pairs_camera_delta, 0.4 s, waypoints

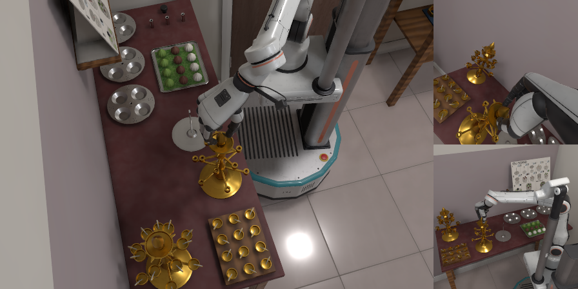R 11 -21 1200, 0 48 88, -89 41 -22, 16, tips 20 38 176, 22 89 178, 10 63 99, -14 59 87, -31 57 79. Base. Camera 1358, 0 -47 -88

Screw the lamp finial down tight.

position x=+0 y=+0 z=+0 rotation rx=+0.1 ry=+0.0 rz=+0.0 grip=-7 thumb thumb_x=-20 thumb_y=+6 thumb_z=+0 index index_x=+19 index_y=-6 index_z=+0 middle middle_x=+0 middle_y=+0 middle_z=+0 ring ring_x=+0 ring_y=+0 ring_z=+0 little little_x=+1 little_y=+1 little_z=+0
